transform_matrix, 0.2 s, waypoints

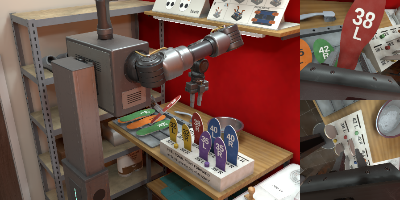R 489 -99 1037, -4 3 -100, 98 -18 -5, 32. L 510 190 897, 48 -49 -73, -58 -80 16, 64. Base. Camera -682 -1155 1722, 59 71 -39, 76 -65 -4
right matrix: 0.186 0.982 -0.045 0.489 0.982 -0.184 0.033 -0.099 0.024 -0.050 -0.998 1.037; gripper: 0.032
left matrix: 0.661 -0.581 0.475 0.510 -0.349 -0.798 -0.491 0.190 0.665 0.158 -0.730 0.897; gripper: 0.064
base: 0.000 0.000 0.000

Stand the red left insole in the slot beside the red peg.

right matrix: 0.542 0.822 -0.173 0.510 0.839 -0.517 0.172 -0.012 0.052 -0.238 -0.970 1.067
left matrix: 0.346 -0.785 0.515 0.503 -0.330 -0.615 -0.716 0.160 0.879 0.078 -0.471 0.937; gripper: 0.055
